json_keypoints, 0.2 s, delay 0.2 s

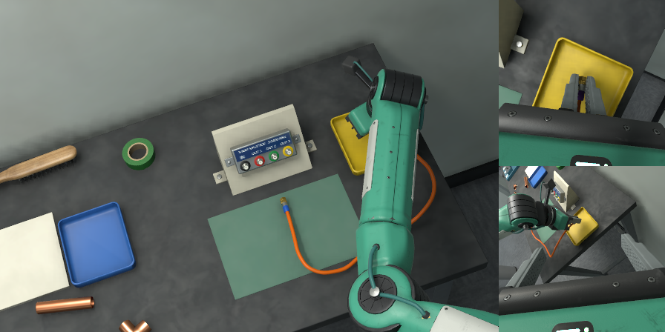R 468 -376 270, 63 48 -61, 30 -88 -38, 110. L 637 -187 44, 32 -19 -93, -52 -85 -1, 11. Camera 335 596 1385, 30 -40 -87, -89 -45 -11
{"right": {"points": [391.6, -433.4, 342.7, 448.3, -319.1, 294.2, 487.4, -433.1, 245.4]}, "left": {"points": [598.5, -164.2, 155.8, 628.7, -199.9, 44.2, 644.8, -173.8, 44.4]}}

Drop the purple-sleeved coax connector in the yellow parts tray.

{"right": {"points": [391.7, -433.3, 342.6, 448.4, -319.0, 294.1, 487.5, -433.1, 245.5]}, "left": {"points": [598.7, -162.8, 140.1, 631.8, -194.8, 28.8, 642.5, -177.4, 28.8]}}
